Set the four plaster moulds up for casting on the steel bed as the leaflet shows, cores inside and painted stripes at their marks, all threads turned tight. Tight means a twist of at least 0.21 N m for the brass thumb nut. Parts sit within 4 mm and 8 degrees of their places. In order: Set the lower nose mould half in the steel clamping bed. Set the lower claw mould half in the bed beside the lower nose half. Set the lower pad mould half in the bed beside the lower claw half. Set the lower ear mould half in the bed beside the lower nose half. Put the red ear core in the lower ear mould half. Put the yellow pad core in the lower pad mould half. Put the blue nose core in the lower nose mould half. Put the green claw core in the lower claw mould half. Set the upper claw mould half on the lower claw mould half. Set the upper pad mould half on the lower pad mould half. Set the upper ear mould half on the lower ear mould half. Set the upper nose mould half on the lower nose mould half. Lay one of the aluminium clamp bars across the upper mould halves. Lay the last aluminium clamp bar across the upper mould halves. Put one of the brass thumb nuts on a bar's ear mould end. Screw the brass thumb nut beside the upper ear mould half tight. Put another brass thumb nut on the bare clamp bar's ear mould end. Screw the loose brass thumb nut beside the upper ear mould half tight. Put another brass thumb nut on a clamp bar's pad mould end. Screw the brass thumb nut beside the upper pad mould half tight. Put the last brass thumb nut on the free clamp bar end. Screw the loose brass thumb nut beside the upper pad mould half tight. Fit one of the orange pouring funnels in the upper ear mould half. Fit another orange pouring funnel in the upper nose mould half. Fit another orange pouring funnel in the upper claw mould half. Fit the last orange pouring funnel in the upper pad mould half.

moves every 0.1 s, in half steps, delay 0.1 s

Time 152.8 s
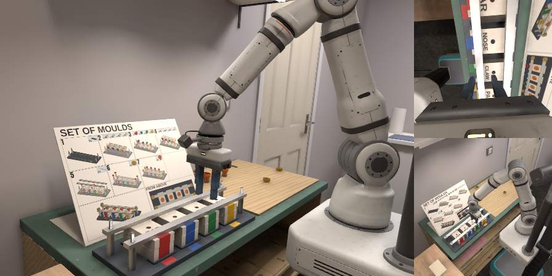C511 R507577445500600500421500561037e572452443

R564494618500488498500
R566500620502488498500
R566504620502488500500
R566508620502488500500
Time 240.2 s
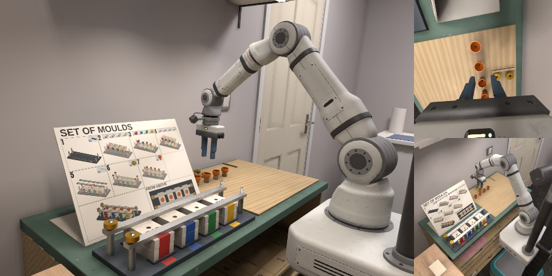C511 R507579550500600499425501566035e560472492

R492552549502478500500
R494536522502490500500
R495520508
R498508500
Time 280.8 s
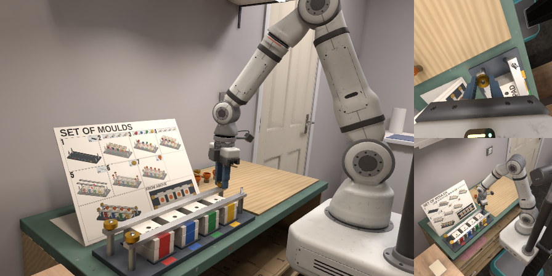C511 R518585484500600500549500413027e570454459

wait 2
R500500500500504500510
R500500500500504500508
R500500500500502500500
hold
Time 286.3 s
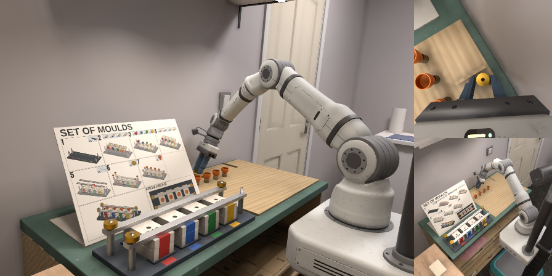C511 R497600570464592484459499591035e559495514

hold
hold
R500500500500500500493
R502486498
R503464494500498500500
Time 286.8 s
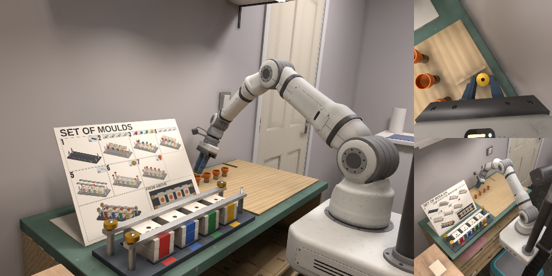C511 R497600570464592484459500591029e559495514

R511442471504486498500
R524432434508466495500
R537432401511450491500
R544442381511440491500
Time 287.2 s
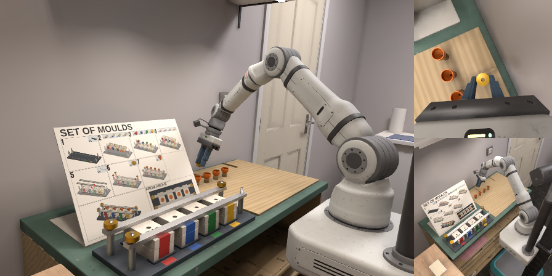C511 R500589561469594483445497583029e561486508

R547454372509434491500
R549462368505432490500
R550468366503430490500
R549472368501430492500
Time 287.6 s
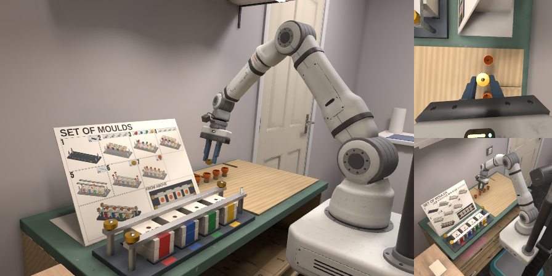C511 R509579535484596478413497550029e565470492

R550476366499430492500
R552480364495430494500
R552484364493428493500
R552486366488428495500
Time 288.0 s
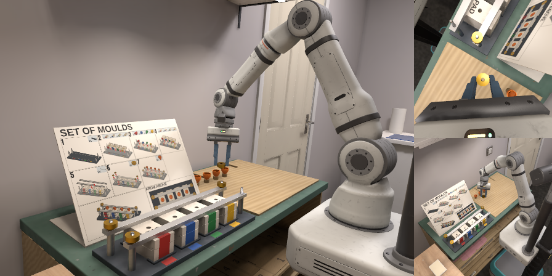C511 R520575507501596473400502501029e569459476

R549492370486432497500
R547500378484438497500
R539508395486448497500
R527514422488462499500
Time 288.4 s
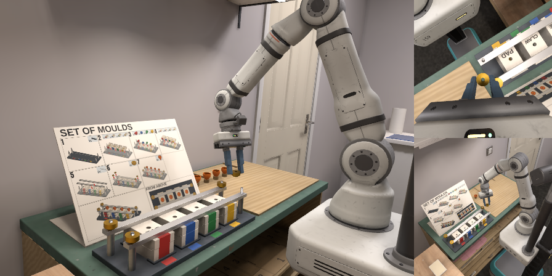C511 R529574481517594469410502456029e573454464

R516516453490476499500
R508514479
R503510494498496500500
hold
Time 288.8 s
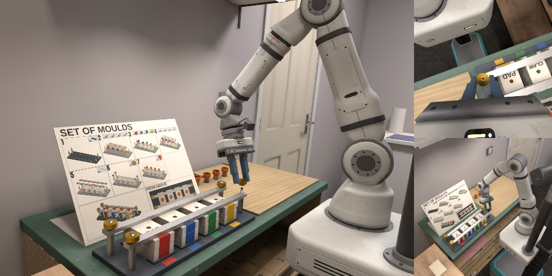C511 R532577472522592467418500443029e572454460

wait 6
R500500500
R502502498
R502506498
R500508498
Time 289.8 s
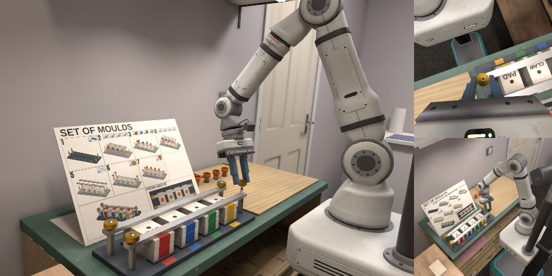C511 R532578472522592468418500442029e572454461

R500510500
R500510500
R500508500
R500508500
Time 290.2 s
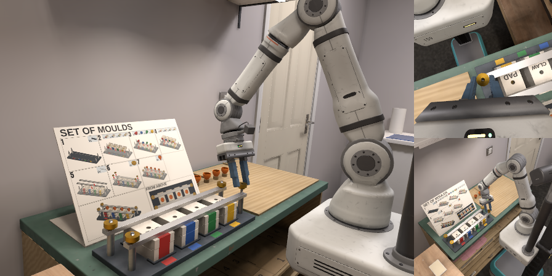C511 R532580472522592468418500442029e570454461

R502510500
R502510500
R500510500
R500510500
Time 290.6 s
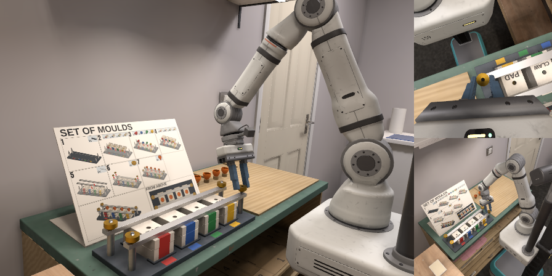C511 R533582472522592468418500442029e569455462

R500506500
R500500500500500500504
hold
hold
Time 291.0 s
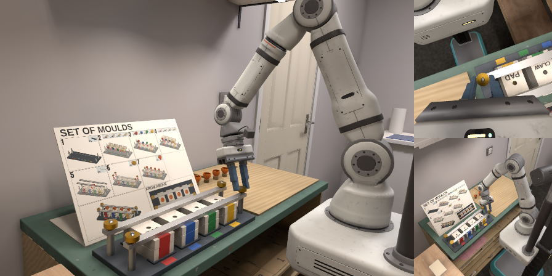C511 R533582472522592467418500442029e568455462

hold
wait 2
R500500500500500500510
R500500500500500500508
hold
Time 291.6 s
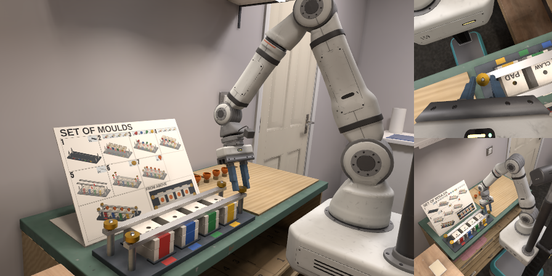C511 R533582472522592467418500442037e568455462

hold
R500500500507500507500
R500504498525500518500
R502504498538500525500
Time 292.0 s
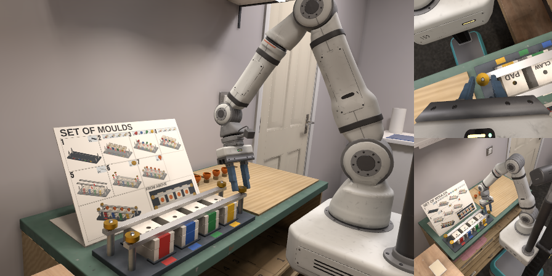C511 R532583472521593469418499442037e569455462

R504504498542500528500
R500502500536500525500
R498502500523500516500
R500500498509500507500
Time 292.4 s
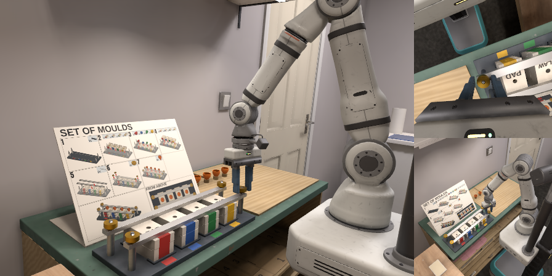C511 R533584472503600496418500442037e580450452

R500500500502500502500
hold
hold
hold
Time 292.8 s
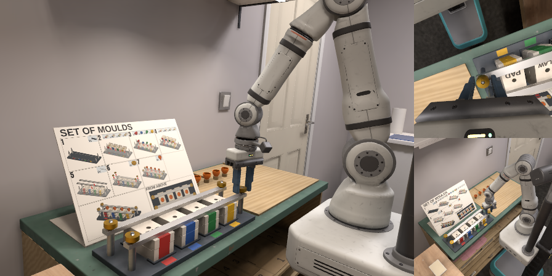C511 R533584471500600500418500442037e582449451

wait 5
R500500500500500500485
hold
hold
hold
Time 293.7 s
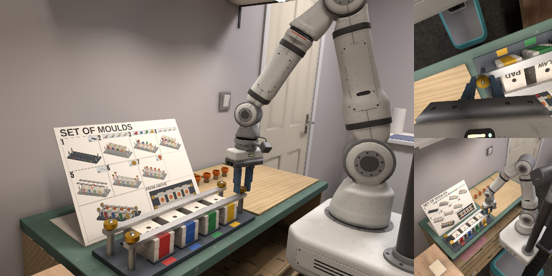C511 R533584471500600500418500442029e582449451

hold
hold
R500500500500520500500
R500500500500564500504
R500500500500600500500
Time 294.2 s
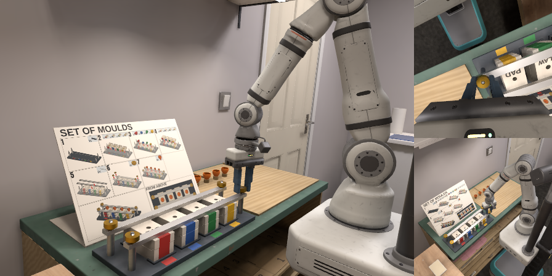C511 R533584471500600500413500452029e582449451

R500502500500614500500
R502502500500616500500
R502502500500616500500
R502502500500616500500
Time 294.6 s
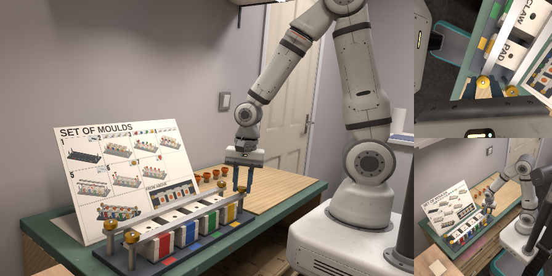C511 R532584471500600500405500531029e582449451

R502500500500616500500
R504500500500616498500
R504500500500616500500
R504500498500616500500
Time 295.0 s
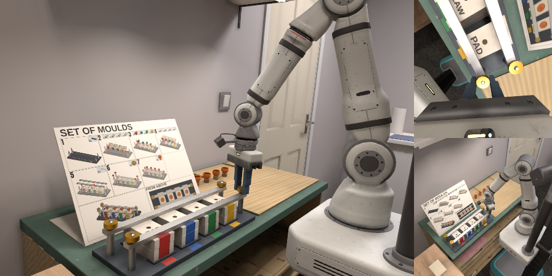C511 R532584472500600500459500591029e582449451

R504500498498618500500
R504500498498616498500
R504502496498616498500
R504502496498616500500
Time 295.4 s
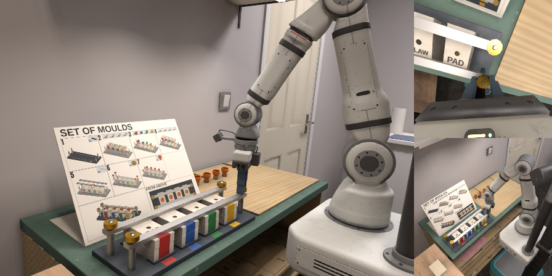C511 R532584472500600501540500592029e582449451

R504502496498616500500
R504502496498616500500
R502502496498616500500
R503502494498616500500
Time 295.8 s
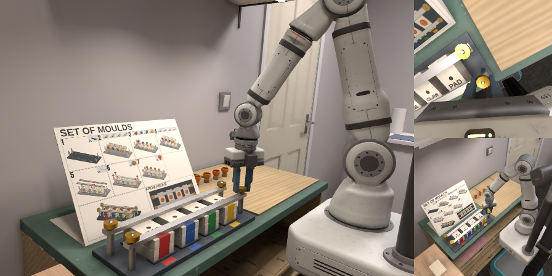C511 R532584472500600501595500531029e581449451

R503502494498616500500
R503502494498616500500
R501502494498618500500
R500502496500618500500
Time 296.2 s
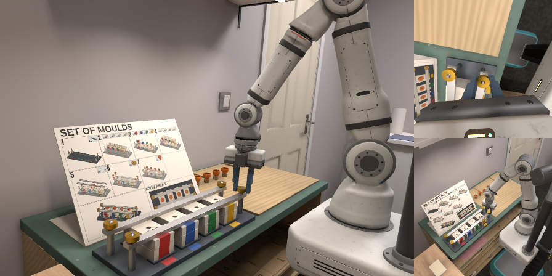C511 R533584472500600500587500450029e581449451

R500502496500616500500
R500502496498616500500
R500502496500616502500
R500502496500594500500
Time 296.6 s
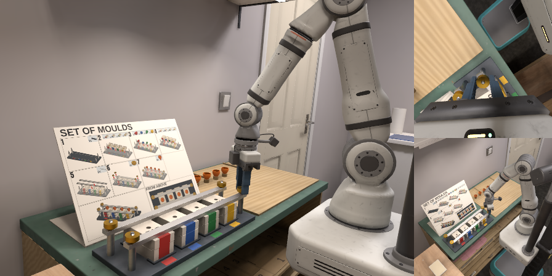C511 R533584472500600500520500402029e581449451

R500500498500550500500
R500500498500516500500
hold
hold
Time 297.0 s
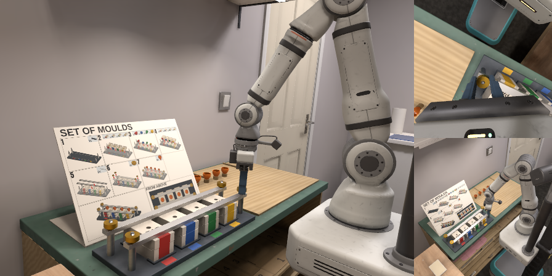C511 R533584472500600500487501401029e582449451

R500500498498500500510
R500500498498500500508
R500500498500498500500
hold
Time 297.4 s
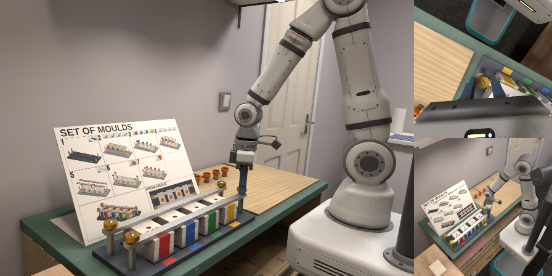C511 R533584472500600500487500401037e581449451

R500500500500478500500
R500500500500434500500
R500500500500400500500
R500500500500386500500
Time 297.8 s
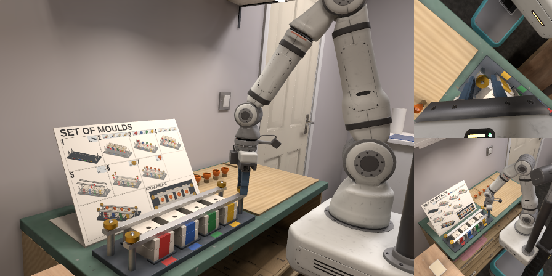C511 R533584471500600500518500402037e581449451

R500500500500384500500
R500500500500382500500
R500500500500382500500
R500500500500382500500
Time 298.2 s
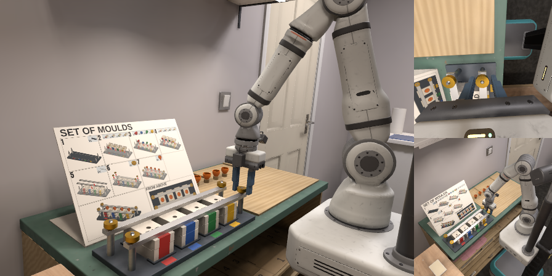C511 R533584471500600500585500448037e581449451

R500500500500384500500
R500500500500384500500
R500500500500384500500
R500500500500382500500
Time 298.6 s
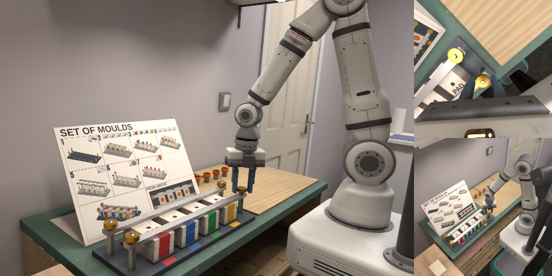C511 R533584471500600500596500529037e581449451

R500500500500382500500
R500498500500382500500
R500498500500384500500
R500500500502384500500
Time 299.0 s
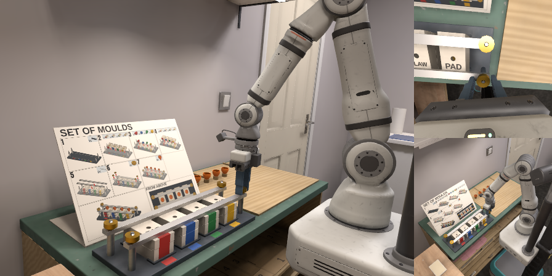C511 R533584471500600500541500591037e581449451

R500500500502382500500
R500500500500382500500
R500500500500384500500
R500500500500384500500
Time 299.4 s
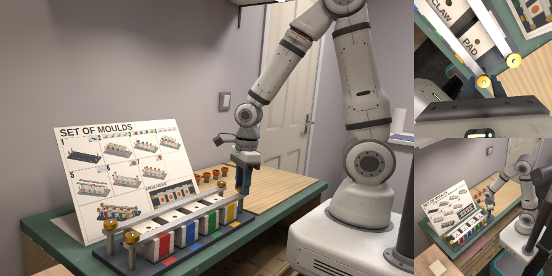C511 R533584471500600500459500591037e581449451

R500500500500382500500
R500500500500382500500
R500500500502384500500
R500500500502384500500
